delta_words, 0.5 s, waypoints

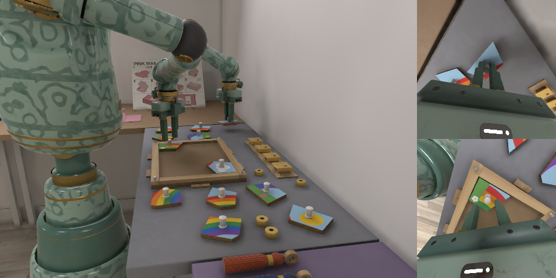R -135 295 1017, 0 100 -1, 63 1 78, 36. L 84 301 1302, 1 100 -1, 63 -1 -77, 14. Base. Camera 357, 0 29 96, 100 1 0

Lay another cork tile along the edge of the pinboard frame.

R right 66 up 8 near 141 cw 1 L left 21 up 29 near 155 cw 36 close 14
